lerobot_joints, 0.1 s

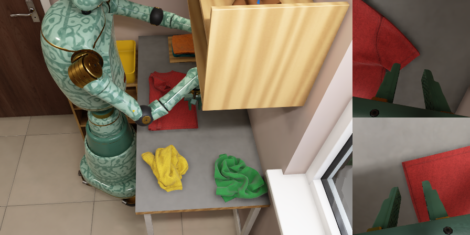R joints 40 9 -29 88 141 154 56, 485 -145 958, 0 0 -100, -100 -1 0, 34. L joints 62 17 -56 62 91 -117 -16, 565 168 960, 0 1 -100, 100 0 0, 34. Torso joints 426. Base. Camera 342 -1187 2193, 3 62 -78, 100 -5 0
{"right_j1.pos": 39.5, "right_j2.pos": 9.1, "right_j3.pos": -29.3, "right_j4.pos": 87.8, "right_j5.pos": 141.1, "right_j6.pos": 153.6, "right_j7.pos": 56.5, "right_grip.pos": 31, "left_j1.pos": 62.3, "left_j2.pos": 17.0, "left_j3.pos": -55.8, "left_j4.pos": 62.4, "left_j5.pos": 91.3, "left_j6.pos": -116.8, "left_j7.pos": -16.4, "left_grip.pos": 31, "t1.pos": 425.9, "forward.pos": 0.0, "left.pos": 0.0, "turn_left.pos": 0.0}

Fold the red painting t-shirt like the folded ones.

{"right_j1.pos": 39.5, "right_j2.pos": 9.0, "right_j3.pos": -29.3, "right_j4.pos": 87.6, "right_j5.pos": 141.1, "right_j6.pos": 153.5, "right_j7.pos": 56.5, "right_grip.pos": 31, "left_j1.pos": 62.3, "left_j2.pos": 17.0, "left_j3.pos": -55.8, "left_j4.pos": 62.2, "left_j5.pos": 91.2, "left_j6.pos": -116.6, "left_j7.pos": -16.6, "left_grip.pos": 31, "t1.pos": 425.9, "forward.pos": 0.0, "left.pos": 0.0, "turn_left.pos": 0.0}
